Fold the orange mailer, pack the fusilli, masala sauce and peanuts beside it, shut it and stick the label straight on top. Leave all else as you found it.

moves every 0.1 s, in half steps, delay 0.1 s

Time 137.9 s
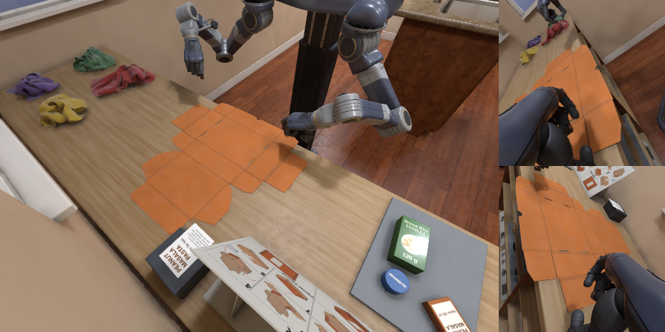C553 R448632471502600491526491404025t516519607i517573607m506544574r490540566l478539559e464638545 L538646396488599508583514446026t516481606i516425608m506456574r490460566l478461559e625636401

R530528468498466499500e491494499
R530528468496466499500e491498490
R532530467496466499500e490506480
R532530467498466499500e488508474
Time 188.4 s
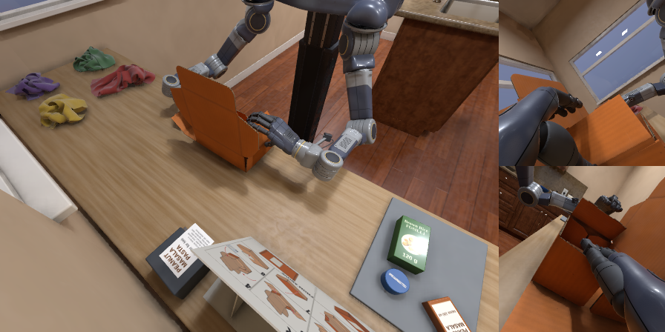C553 R460657423544586474561450438028t556604574i526641601m504654602r483645598l460624584e455641515 L507626383431550552540587470096t515509624i521398626m504398626r488398621l472399604e599645400

Rt502498502i501503496 Lt500497501
Rt503498501l499499501 L499500502t500499501i500506500m500508500r500509500l500507503
R505510503l499498501 L495502506500502500500i500509500m500511500r500512500l500510504
Rt501499502l499498502 L496504507i500510499m500511499r500512500
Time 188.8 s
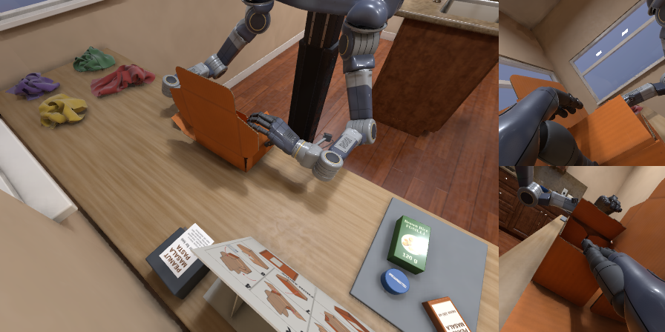C553 R460657423544586474561450438028t555604574i527641601m504654602r483645598l460623584e455641515 L507627384431550553540587470089t515509624i521405626m504405626r488406621l472406607e599645400

R503508503l500498502 L499506504t500499500i500509499m500511499r500512500l500509502
R503506503t500499502i500499500l500498502 L501506502i500511500m500511500r500505500l500509501
Ri500503496 L502504499t501493502i500500501m500500501l500502501
R502506501t501499501 L502504499t501490502i500498500m500496500
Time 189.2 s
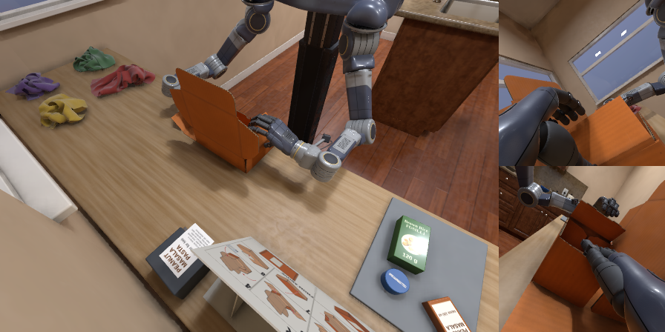C553 R460657423544586475561450438028t555604575i526639602m504654602r483645598l459621586e455641515 L507628384432550553540586470078t515509624i521415626m504417625r488415621l472415609e599646400

Rl501500500 L504504501t501487502i500501500m500499500r500502500l501500500
Rt501499500 L504506501r500504500l501504500
Ri500499500 L502506501m500503500
Ri500503496 L502506501
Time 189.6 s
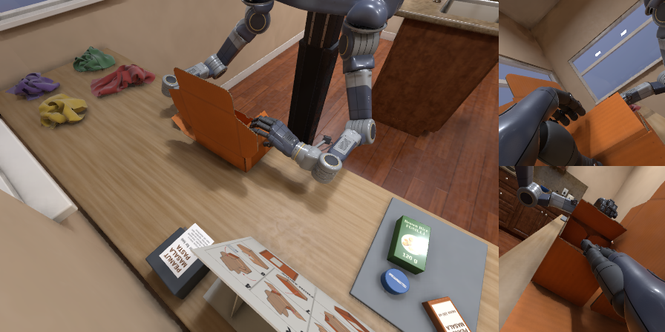C553 R460657423544586475561450438028t554604575i526640601m504654602r483645598l460622586e455641515 L507629383431550553540586470067t515498626i521416626m504415625r488418621l473416609e599646401

Rt502499500l500500501 L502508501498500499500t500497500i500501500m500501500r500501500
Rt503499500 L501510502496500495500m500501500l500501500
Rt503499500 L499512502493500492500i500501500m500501500r500501500
R503506503i500499500 L499512502490500486500t501498500i500502500m500501500r500502500
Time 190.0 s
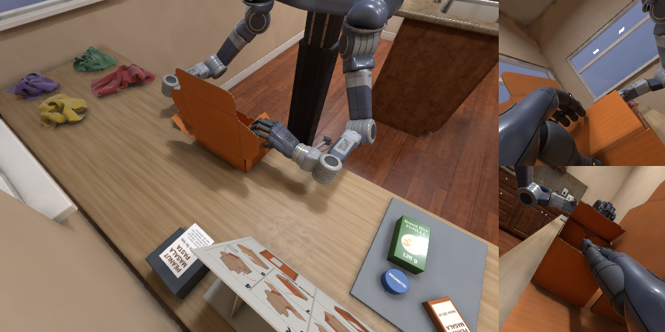C553 R460657423544586474561450438029t556603574i526641600m504654602r483645598l460623586e455641515 L508632383433554551543584467064t514496626i521417626m504416625r488419621l473418609e599646400

Rt501499501i501502497 L495512504485500479500t501498500m500502500l500501500
Rt500499501i501503496 L492512507480500477500t501498500
L492510509479500473500t500498500i500502500m500502500r500501500l500502500e510474472
Rt500500501 L492508509479500471500m500502500r500502500e510468470
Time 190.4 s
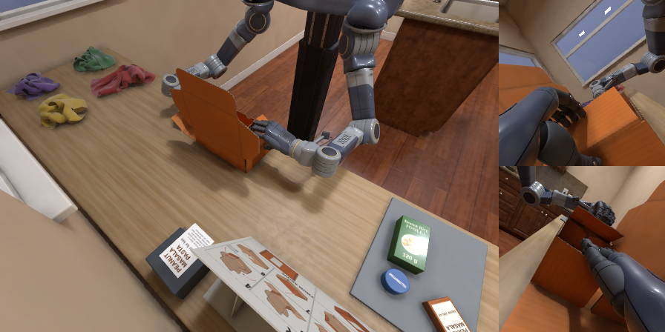C553 R460657423544586475561450438028t556604574i527640601m504654602r483645598l460622586e455641515 L507635384444571543557570457061t515494626i521419626m504417625r488421621l473419609e601642396

L492508509479500471500t500498500i500502500m500503500r500499500l500499500e503468470
Rt498500501l500499500 L490508509477500472500t500496499i500503499l500498500e499468469
Rt494501502l500499500 L490510509477500472500t500495499i500503499m500504499e496466468
Ri500503496l500500499 L492508509479500473500i500503499m500504499r500505500l500505500e495464468
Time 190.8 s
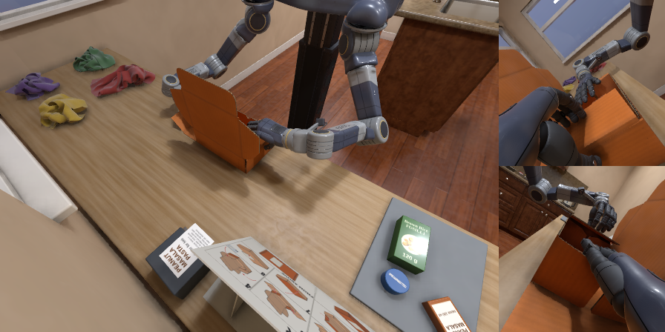C553 R460657424544586475561450438028t554604574i527640601m504654602r483645598l460622586e455641515 L505638385462588529570547446055t515490625i521422625m504419625r488420621l473418609e601634389

Rl500501500 L494508508482500476500t500496500i500504500m500506500r500508500l500508500
Rl500501499 L495506506487500483500t500495500i500505500m500507500r500508500l500508500
Rt500499500l500500501 L499502502493500492500r500505500l500505500
Lt500495499i500504500m500506499r500504500l500504500
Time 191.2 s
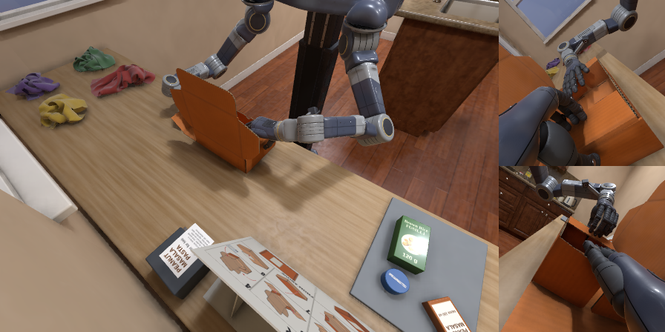C553 R460657424544586474561450438027t551605575i526641601m504654602r483645598l460624584e455641515 L505639385474595520575532442048t515488625i521426625m504424625r488428621l473427610e600629385

Rt499500500l500499502 Lt500494499i500504500m500506499r500504500l500504500
Rt501500500 Lt500492499i500505499m500506499r500504500l500504500
Rl500498503 Lt500493500i500504500m500506500r500504500l500503500
Rt499500500l501496504 Li500503500l500503500
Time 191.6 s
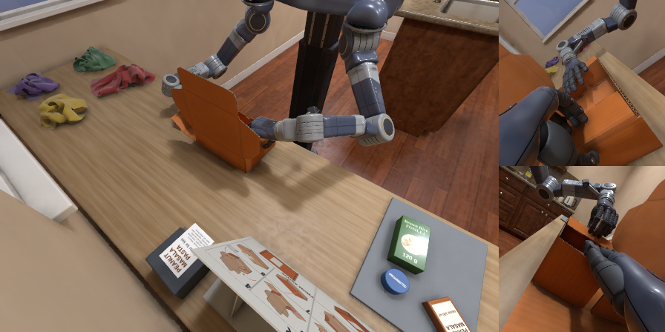C553 R460657424544586474561450438027t552605574i526641601m504654602r483645598l460623585e455641515 L505639385474595520575532442040t515485624i521431625m504428625r488433622l473431610e600629385

Rt499500500 Lt500497500r500503500l500503500
Rl500498501 Lt500498500
Rl499501498 Li501500500
Ri500499500 L500504500496500499500t501493499i500502500m500504499
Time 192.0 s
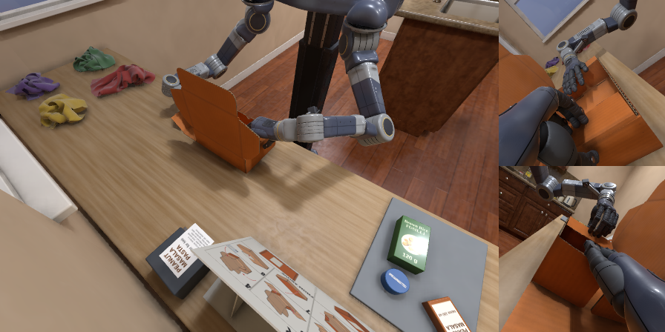C553 R460657424544586474561450438027t551605574i526641601m504654602r483645598l460621587e455641515 L505639385474595520575533442040t515485625i521432625m504429625r488436622l472434610e600629385

R502504501i500503496l499502498 L501512498487498498500t501491499i500504500m500505500
R502502501l500501499 L503518495479498500500t500492499m500506499l500502500
R502500501 L501520496475500506500i500505499m500506499l500503500
R502498501l501500501 L499522496474500512500t499495500i500506499m500506499l500504500
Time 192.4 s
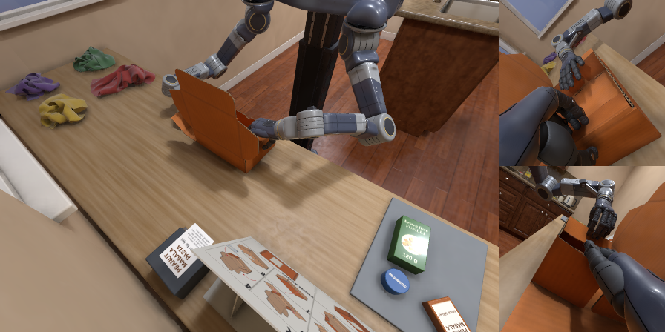C553 R460657424544586475561450438027t551605574i526640601m504654602r483645598l460623584e455641515 L505641384474596509575526439032t516480624i521434625m504433625r488436622l472435610e601629385

R502496501t500500501l501500500 L500522494477498515500t499495500
Rt500500501l501499501 L501524491478500517500l500503500
R502498501i500499500 L501526491479500519500t500494499i500505499m500503500l500503500
Ri501503496l500499501 L501526491481500520500t500494499i500506499m500503500r500501500e519530536
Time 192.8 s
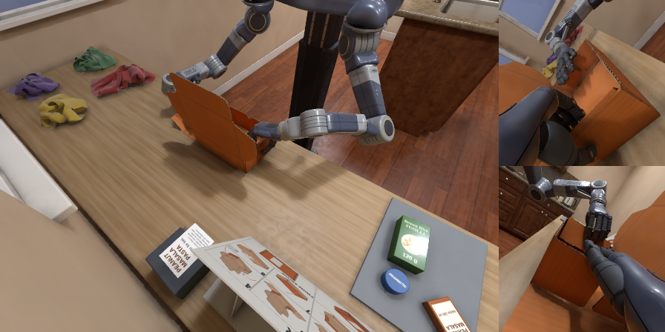C553 R460656424544586475561450438027t552605575i526640601m504654602r483645598l461622585e455641515 L504646382460591491572525435024t515476624i521437625m504438625r488436622l472440610e606637392

Rl500499502 L503524491482502518500t500493499i500508499m500504500l500502500
Rt498500500l499500500 L503526491484502515500t500492499i499509498m500504499
L503528489486502515500i499510497m500505498r500501500
Rt498500500l500501499 L498532488491502511500t501492498i499510497
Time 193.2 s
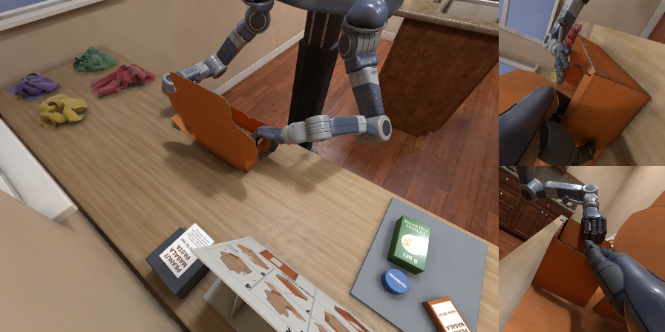C553 R460656424544586475561450438027t550605574i527641600m504654602r483645598l460622586e455641515 L504650380448584482567526431019t514473624i521438625m504439625r488437622l472442610e609642400

R502500499i500499500 L495536489t502492498m500505498r500501500
Ri500503496 L494536494497500497500t502491498i500509498r500502499
L494534495496498493500t502488497i500510497m501506498l501502499
L495534497t502486497i500507498m501504500
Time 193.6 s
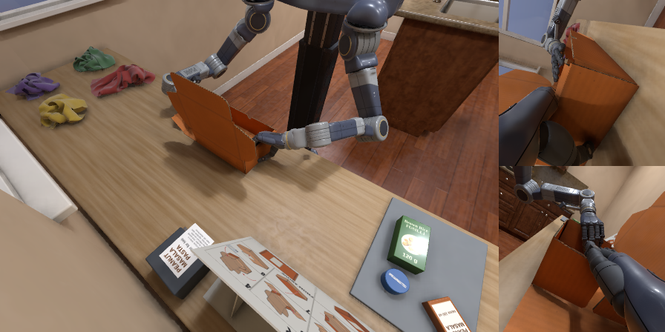C553 R460656424544586475561450438027t549605574i526640601m504654602r483645598l460623585e455641515 L504654379448583479567525431011t514470623i521445624m504444623r488439621l472442609e608644401

L496532499497500497500t503486496i500505498m500503500
Rt500501500i500499500 Lt504485496i500504499m500502500
Ri500503496 Lt504488497i500502500
Lt503494500i500500501m500499501r500499501l500499500
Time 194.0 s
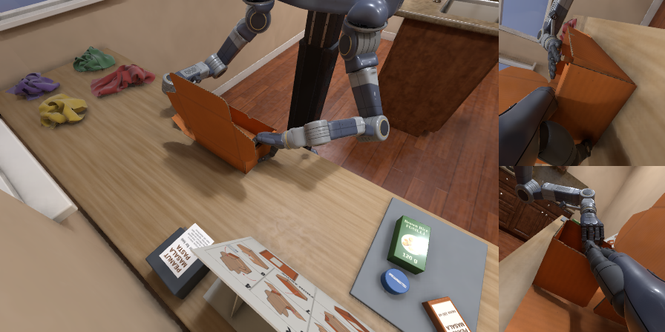C553 R461656424544586475561450438026t551606574i526639602m504654602r483645598l460623585e455641515 L504654379450584479569523431006t512468622i521448623m504447623r488439621l473443609e608643400

Rt500499500 Lt503498500i500498501
Rt501499500 Lt503500501i500497501m500498501
Rt502499500i500499500 L493526498t503500500i500497501
Rt502499501i501502497 Lt503489497i500503498m500501499r500502499
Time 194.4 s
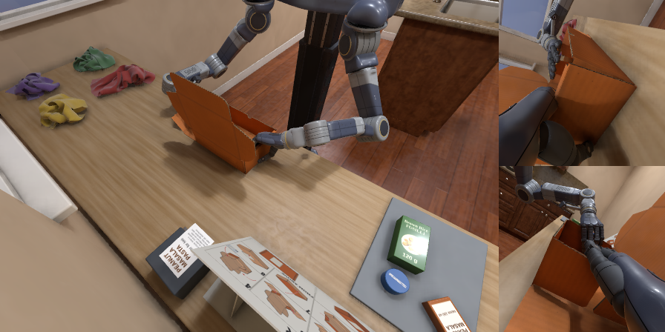C553 R460656424544586475561450438027t551605574i526640601m504654602r483645598l460623585e455641515 L504654379450584479569523431012t514471624i521445624m504445624r488438622l473442609e608643400

Rt500499501i501503496 L497522497t504475491i499511495m500505497r500503499
Rt499500501 L497520497t504474490m500506497l500501500
L496518499494500502500t504473490i499510497m500506499
L496516499494498500500i500510496r500502500
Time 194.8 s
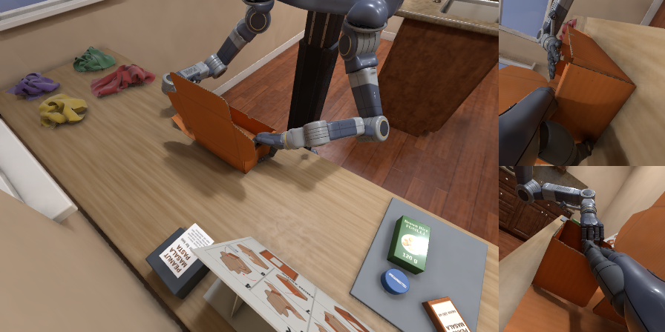C553 R460656424544586475561450438027t551605574i527640601m504654602r483645598l460623585e455641515 L504654379451585479569522431005t514468623i520449623m504447623r488441621l473442609e608643400

Ri500503496 L496514499t504471489i500512496m500507498
L496512499494500500500t505469487i499514494m501509497l500501500
L496510499494498500500t505468486i498515494r500502499
L496508499t505467485i499517492m501510495
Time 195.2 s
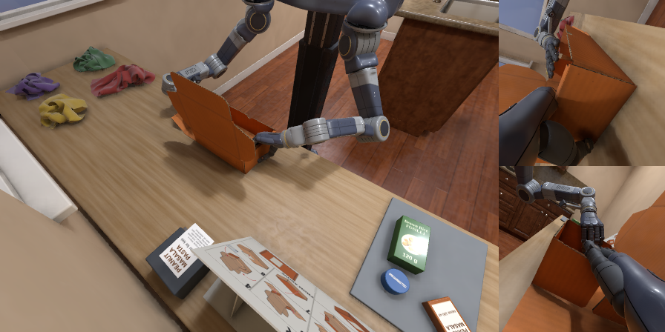C553 R460656424544586475561450438027t551605574i526640601m504654602r483645598l460623585e455641515 L504654379453585477570520432004t514467623i519449624m504448625r488443621l472442609e608643400

L496508499496500501500t505466485i501519492m500512495l500502500
Lt505465483i500519491m500512494r500501500
L498512499
L498518499t505463482i498520490r500501500l500503499
